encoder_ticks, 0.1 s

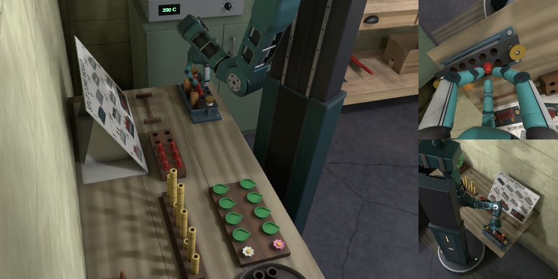R joints 96 8 100 -39 -96 -111, -15 -348 928, -1 0 -100, 99 12 -1, 19, tips 0 -18 152, 15 9 152, -15 9 152. Torso joints 811. Base. Camera 910 544 1741, -57 -51 -64, -70 71 6
3137,2137,3183,1605,959,789,19,0,-18,152,15,9,152,-15,9,152,811,0,0,2048

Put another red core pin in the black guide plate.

3099,2111,3259,1600,921,755,19,0,-18,152,16,9,153,-16,9,152,811,0,0,2048
